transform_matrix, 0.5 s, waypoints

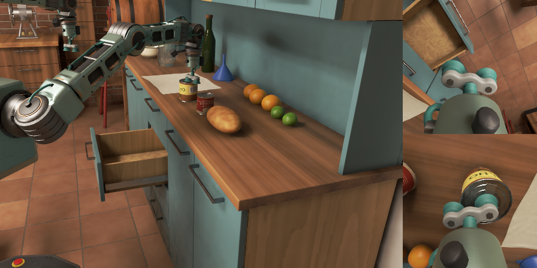R 709 -363 953, 0 1 -100, 34 94 1, 0. L 596 146 1047, 0 0 -100, 0 100 0, 40. Camera -538 -982 1319, 84 39 -39, 43 -90 2
right matrix: -0.941 0.338 0.000 0.709 0.338 0.941 0.013 -0.363 0.005 0.012 -1.000 0.953; gripper: 0.000
left matrix: -1.000 0.000 -0.001 0.596 0.000 1.000 0.000 0.146 0.001 0.000 -1.000 1.047; gripper: 0.040

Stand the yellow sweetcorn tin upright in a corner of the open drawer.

right matrix: -0.941 0.338 -0.011 0.680 0.338 0.941 0.000 -0.299 0.011 -0.004 -1.000 0.983
left matrix: -1.000 -0.001 -0.001 0.595 -0.001 1.000 0.000 0.145 0.001 0.000 -1.000 1.048
